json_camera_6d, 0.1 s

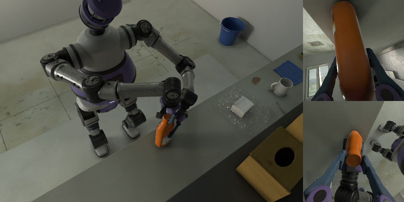R 75 73 1081, -4 58 81, -64 -64 43, 38. L 68 152 1189, -55 82 18, 73 57 -37, 60. Camera 1168, 4 -58 -81
{"right": {"position": [0.075, 0.073, 1.081], "rotation": [-0.770, 0.501, -0.396, -0.637, -0.640, 0.429], "gripper": 0.038}, "left": {"position": [0.068, 0.152, 1.189], "rotation": [0.406, 0.072, 0.911, 0.729, 0.575, -0.371], "gripper": 0.060}}

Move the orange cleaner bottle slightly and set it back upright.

{"right": {"position": [0.075, 0.074, 1.082], "rotation": [-0.792, 0.477, -0.380, -0.609, -0.658, 0.442], "gripper": 0.028}, "left": {"position": [0.069, 0.151, 1.188], "rotation": [0.392, 0.059, 0.918, 0.749, 0.558, -0.356], "gripper": 0.051}}
